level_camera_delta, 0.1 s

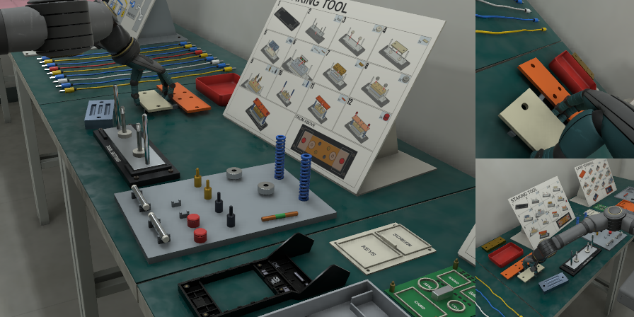R -193 415 1207, 0 100 0, 89 0 45, 51, tips 13 8 105, 18 71 105, 3 71 105. Base. Camera 434, 0 42 91, 100 -1 0

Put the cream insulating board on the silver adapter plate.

R501461478500500500485t501518498i500488499m500492499
